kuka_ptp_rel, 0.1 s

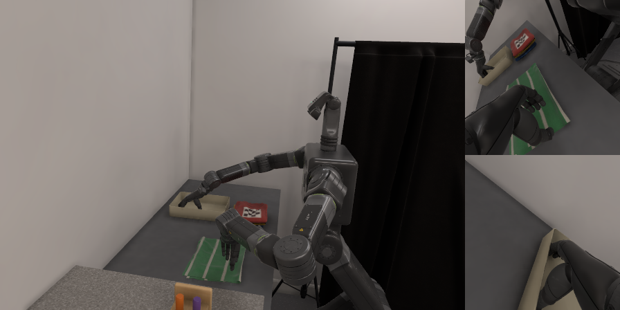R joints 66 38 -81 77 43 -53 54, 608 -226 21, 0 0 -100, 100 -3 0, 96, tips 15 -8 123, 21 106 124, 4 106 125, -13 107 122, -28 104 102. L joints 44 69 -60 122 90 -62 -44, 313 220 68, 0 11 -99, -3 99 11, 47, tips 15 -16 125, 21 -78 126, 4 -78 125, -12 -78 122, -27 -80 109. Torso joints 315. Base. Camera 178 1270 760, 15 -96 -26, -98 -17 6

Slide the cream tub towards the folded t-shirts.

R: PTP_REL {A1 -0.01, A2 -1.02, A3 -0.11, A4 0.05, A5 -0.68, A6 -0.71, A7 1.00}
L: PTP_REL {A1 -0.08, A2 -0.03, A3 -0.05, A4 -0.07, A5 -0.06, A6 0.07, A7 -0.05}
L: GRIP(46.7)
